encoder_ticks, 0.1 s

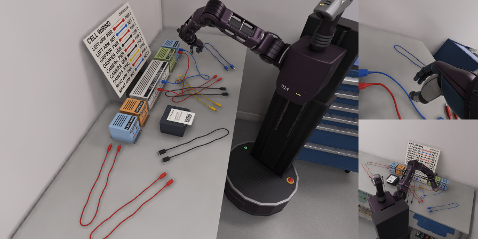R joints 134 43 112 88 -12 49 -48, 87 -622 94, -6 -20 -98, -97 23 2, 26, tips 12 20 105, 20 58 106, 5 58 106, -8 34 55, -18 33 50. Torso joints 633. Base. Camera 993 237 831, -45 -51 -73, -74 67 0
3576,2543,3322,3045,1907,2603,1502,26,12,20,105,20,58,106,5,58,106,-8,34,55,-18,33,50,633,0,0,2048

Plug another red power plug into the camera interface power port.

3564,2515,3333,3075,1989,2697,1602,25,12,20,105,20,58,106,5,58,106,-8,34,55,-18,33,50,633,0,0,2048
